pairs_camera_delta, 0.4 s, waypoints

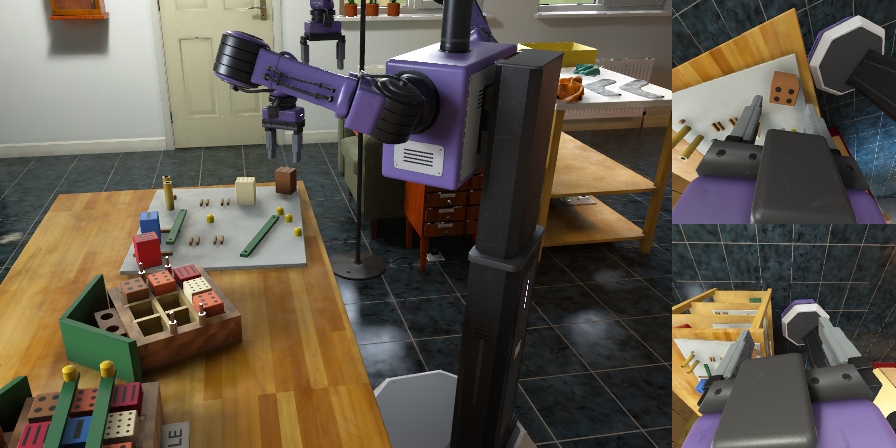R -37 -451 1724, 0 91 42, 94 -15 32, 94. L -130 -174 1524, -1 91 41, 93 16 -33, 59. Base. Camera 596, 0 -91 -42

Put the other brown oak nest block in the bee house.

R: position x=+0 y=+0 z=-1 | L: position x=+1 y=+39 z=+26 rotation rx=+0.4 ry=-0.1 rz=+0.0 | base forward=+0 left=+0 turn_left=+0.0
